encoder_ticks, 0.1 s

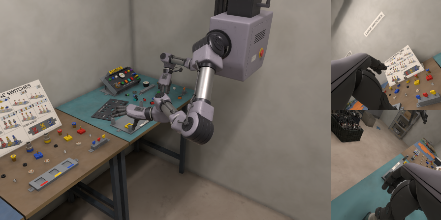R joints 39 4 49 38 -99 -105, 540 -212 87, 0 0 -100, -26 96 0, 41, tips 15 19 125, 23 75 126, 5 75 125, -11 40 66, -27 37 60. L joints -38 49 137 141 53 -96, 378 374 227, 60 22 -77, -72 -26 -64, 96, tips 15 12 123, 26 -105 124, 5 -106 125, -16 -106 122, -40 -102 103. Torso joints 604. Base. Camera -487 1266 981, 50 -71 -49, -82 -58 1
2489,2089,2610,2485,918,851,41,15,19,125,23,75,126,5,75,125,-11,40,66,-27,37,60,1614,2608,3602,3648,2656,956,96,15,12,123,26,-105,124,5,-106,125,-16,-106,122,-40,-102,103,604,0,0,2048

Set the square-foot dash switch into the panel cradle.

2484,2100,2620,2500,937,886,41,15,19,125,23,75,126,5,75,125,-11,41,66,-27,37,60,1614,2606,3602,3648,2656,954,96,15,12,123,26,-105,124,5,-106,125,-16,-106,122,-40,-102,103,604,0,0,2048
